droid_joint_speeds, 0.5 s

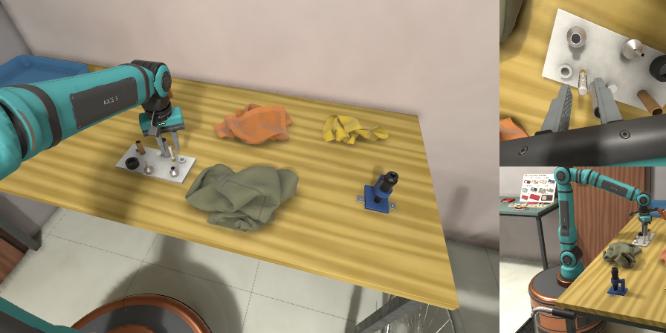R joints 6 -3 114 0 69 -29, 599 -60 74, 0 0 -100, -39 92 0, 30. Base. Camera 39 -353 653, 66 6 -75, 10 -100 1

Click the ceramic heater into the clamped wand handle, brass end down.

[0.00, 0.01, 0.03, 0.00, -0.04, 0.00, 0.73, 0.000, 0.000, 0.000]
